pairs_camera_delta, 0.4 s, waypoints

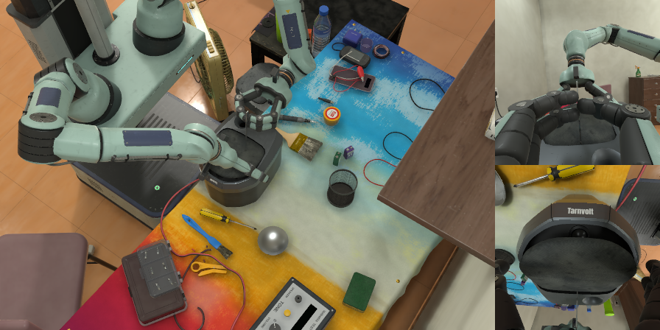R -44 -21 1722, 29 11 95, -81 -50 30, 152, tips 0 -118 157, 15 119 160, -15 119 160. L -2 -123 1674, -57 67 -48, -82 -49 30, 0, tips 0 11 158, 15 -7 160, -15 -7 160. Camera 2341, -4 -46 -89

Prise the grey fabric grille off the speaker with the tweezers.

R: position x=+0 y=+1 z=-3 rotation rx=-1.0 ry=-0.8 rz=+0.2 thumb thumb_x=+0 thumb_y=+1 thumb_z=+1 index index_x=+0 index_y=-2 index_z=+1 middle middle_x=+0 middle_y=-2 middle_z=+1 | L: position x=-1 y=+1 z=+1 thumb thumb_x=+0 thumb_y=-22 thumb_z=-17 index index_x=+0 index_y=+20 index_z=-14 middle middle_x=+0 middle_y=+21 middle_z=-15
